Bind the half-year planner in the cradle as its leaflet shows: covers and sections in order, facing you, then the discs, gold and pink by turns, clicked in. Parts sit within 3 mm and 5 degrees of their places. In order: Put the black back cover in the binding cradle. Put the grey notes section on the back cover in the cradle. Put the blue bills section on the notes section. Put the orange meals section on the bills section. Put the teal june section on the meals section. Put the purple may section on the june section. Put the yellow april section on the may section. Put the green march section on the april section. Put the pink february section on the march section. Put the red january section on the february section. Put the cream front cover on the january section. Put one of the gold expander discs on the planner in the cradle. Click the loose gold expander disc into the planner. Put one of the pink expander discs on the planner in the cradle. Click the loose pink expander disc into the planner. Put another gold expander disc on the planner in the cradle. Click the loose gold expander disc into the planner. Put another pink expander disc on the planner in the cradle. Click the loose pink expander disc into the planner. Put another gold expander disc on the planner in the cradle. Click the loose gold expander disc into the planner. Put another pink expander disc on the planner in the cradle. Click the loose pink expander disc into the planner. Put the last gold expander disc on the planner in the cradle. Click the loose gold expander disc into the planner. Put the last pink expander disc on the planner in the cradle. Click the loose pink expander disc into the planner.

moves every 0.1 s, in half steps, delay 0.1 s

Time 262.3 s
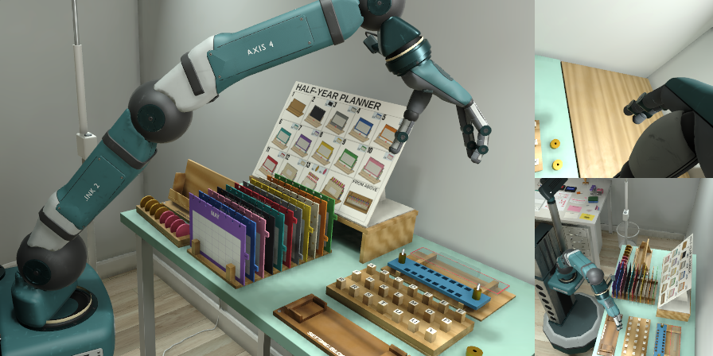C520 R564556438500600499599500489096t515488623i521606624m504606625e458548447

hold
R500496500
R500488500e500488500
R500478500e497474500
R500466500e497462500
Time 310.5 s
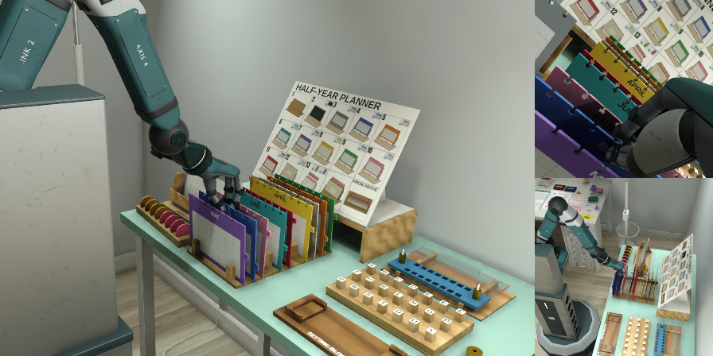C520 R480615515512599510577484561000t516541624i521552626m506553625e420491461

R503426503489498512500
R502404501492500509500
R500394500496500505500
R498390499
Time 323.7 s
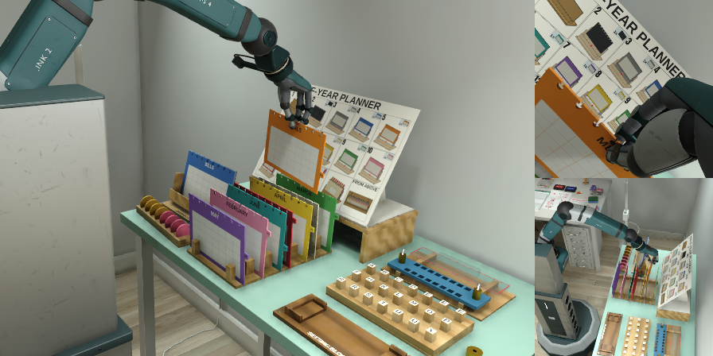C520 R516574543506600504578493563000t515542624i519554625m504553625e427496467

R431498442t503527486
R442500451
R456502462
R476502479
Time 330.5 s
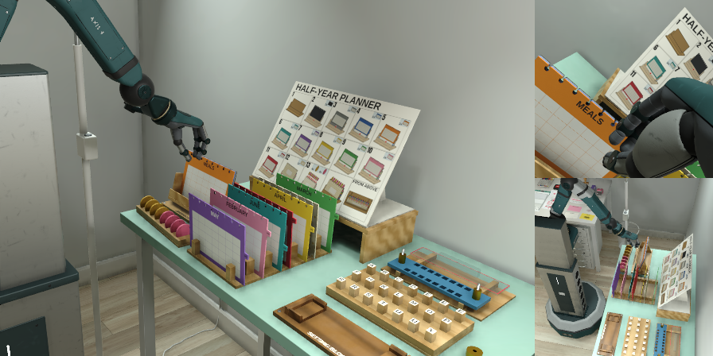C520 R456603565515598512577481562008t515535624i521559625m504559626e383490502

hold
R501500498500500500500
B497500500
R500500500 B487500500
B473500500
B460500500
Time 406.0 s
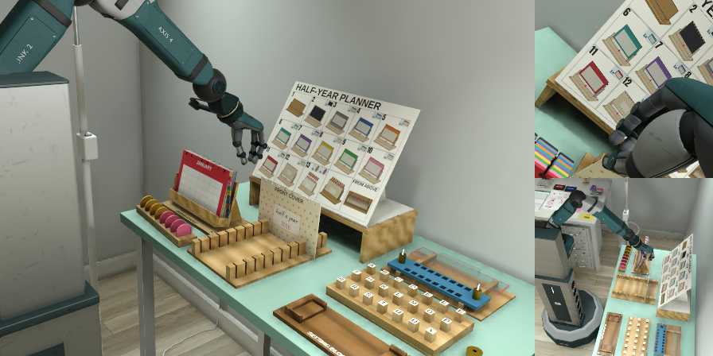C520 R491603563506600504578493562009t515535624i521559625m504559625e414501493

B447500500
B456500499
B468500499
B481500500
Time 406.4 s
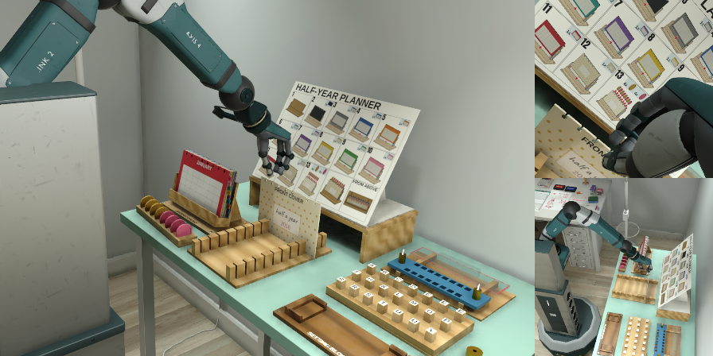C520 R509603542506600505578493562009t515535624i521559625m504559625e429501475

hold
hold
hold
hold
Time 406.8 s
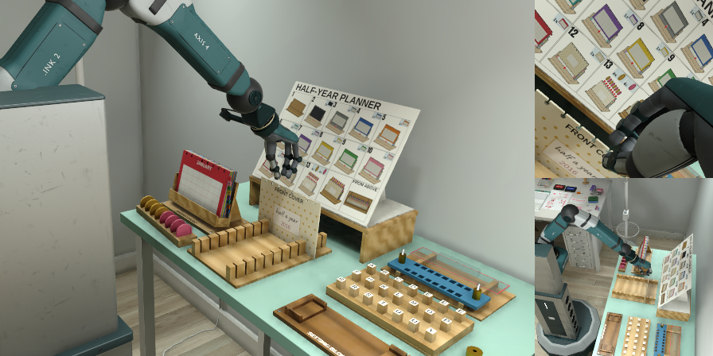C520 R511603539506600504578493562009t515535624i521559625m504559625e432501471

hold
hold
R512514513
R526530522
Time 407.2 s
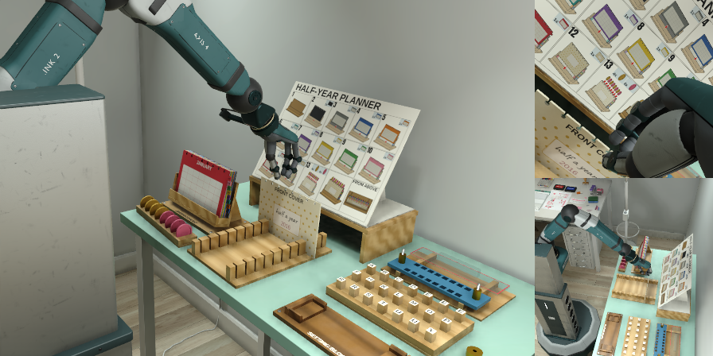C520 R511603539506600504578493562009t515535624i521559625m504559625e432501471

R527542524
R520546520
R509538511
R503528503
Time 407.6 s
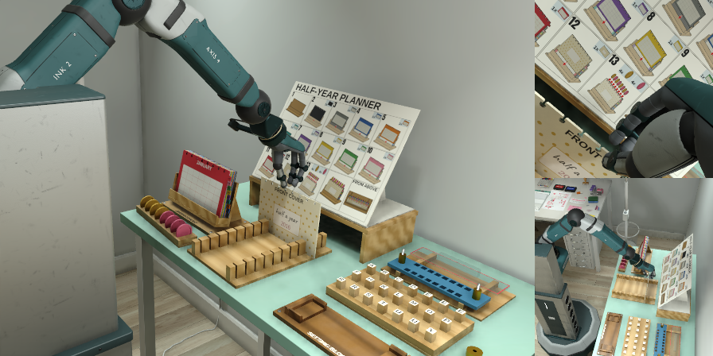C520 R516610543505600504578493562009t515535624i521559625m504559625e438508476

R500520500
R498514499
R500508500
R500504500
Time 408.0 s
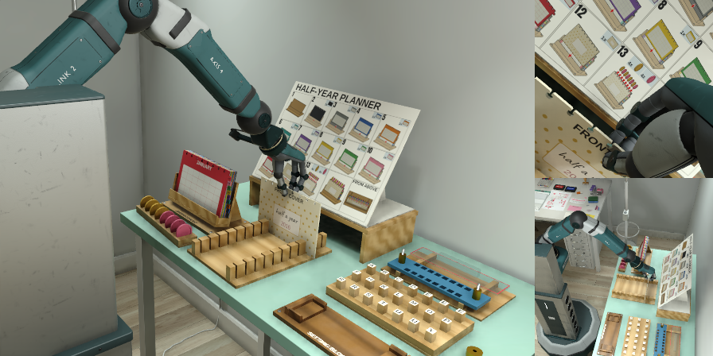C520 R517616544505600505578493562009t515535624i521559625m504559625e440510478

R500502500
Rt500506500i500495500m500495500
hold
Ri500495500m500495500
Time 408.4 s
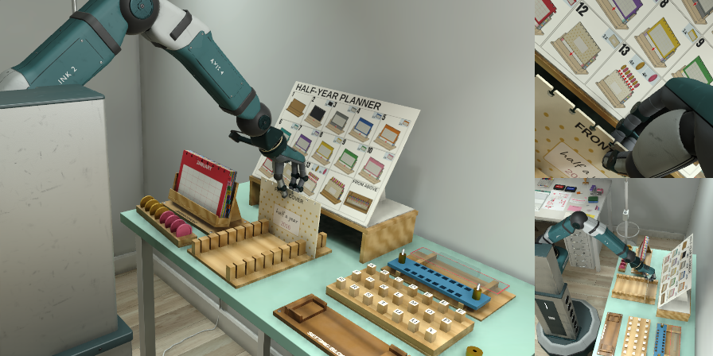C520 R517617544506600505578493562007t515536625i521558625m504558626e440510478

Rt500500499i500495500m500495500
Rt501515495i499492497m500496498
Rt503529487i499484492m500492495
R500498500t505539478i498479487m501489492
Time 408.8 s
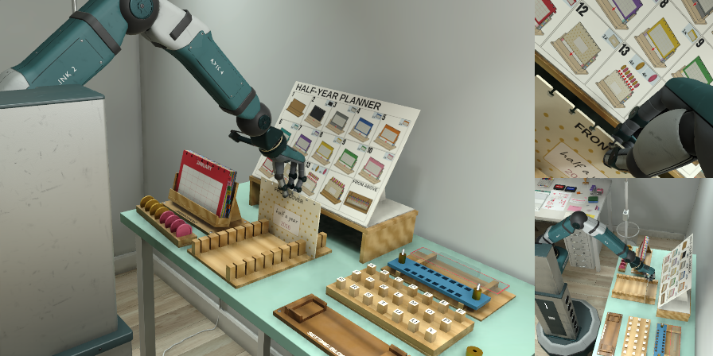C520 R517617544506600505578493562000t515538625i521553626m504553626e440510478

R500486500t505536480
R500470500t505536480i496478488m501487493
R500446500i497477488
R498426499
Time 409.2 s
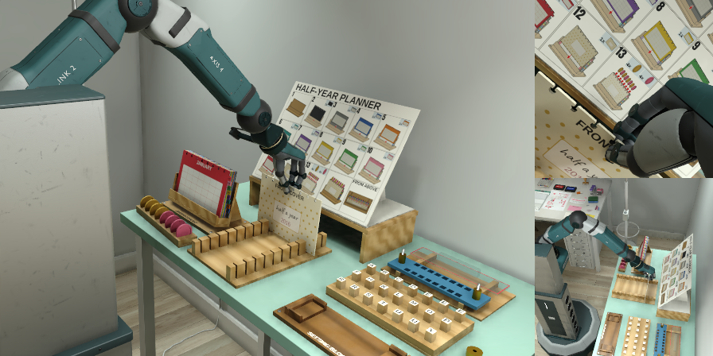C520 R517614544506600505578493562000t516542624i522553625m507553625e439509477

R500406500
R500396500
R500396500
R498404499
